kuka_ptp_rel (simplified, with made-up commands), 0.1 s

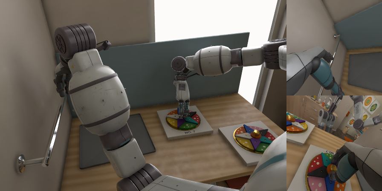R joints 74 60 -81 77 118 -88 -112, 591 -431 72, -1 3 -100, -55 84 3, 34, tips 22 31 153, 34 85 155, 9 85 155. L joints 54 -10 -6 106 -10 -115 3, 724 71 359, 0 0 -100, -100 0 0, 119, tips 21 14 152, 30 -130 154, 6 -130 154. Torso joints 562. Base. Camera 104 377 723, 60 -63 -50, -74 -67 -5

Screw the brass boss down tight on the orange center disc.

R: PTP_REL {A1 0.03, A2 -0.16, A3 -0.01, A4 -0.17, A5 -0.03, A6 -0.06, A7 0.04}
R: GRIP(33.6)
L: PTP_REL {A1 0.03, A2 0.04, A3 0.10, A4 -0.18, A5 0.08, A6 0.12, A7 -0.02}
